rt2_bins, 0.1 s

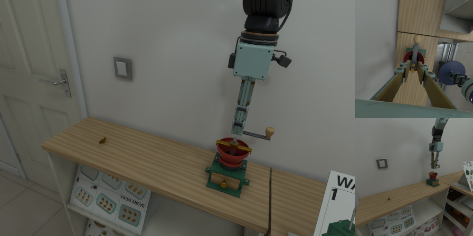R 755 -338 1080, 0 0 -100, -100 1 0, 27. Camera 176 -356 1395, 82 31 -49, 38 -92 5

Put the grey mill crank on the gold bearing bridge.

0 128 128 122 128 128 128 236
